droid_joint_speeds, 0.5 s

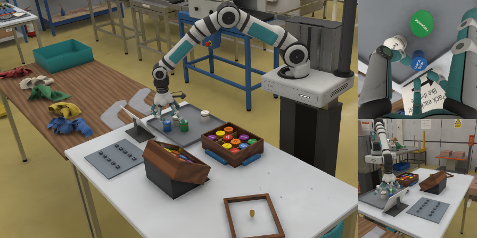R joints 43 50 82 0 49 -30, 518 -423 75, 0 0 -100, 98 -22 0, 46, tips 0 -31 133, 112 -36 130, 18 25 133, -18 25 133, -112 -37 129. Torso joints 758. Base. Camera 1601 1039 1044, -55 -69 -48, -74 66 -10

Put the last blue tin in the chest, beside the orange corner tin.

[0.00, 0.06, -0.01, 0.00, -0.06, 0.00, 0.71, 0.000, 0.000, 0.000, 0.000, 0.000, 0.000, -0.002, -0.003, 0.000, 0.001, -0.003, -0.001, 0.000, 0.000, 0.000, 0.000, 0.000, 0.000, 0.000]
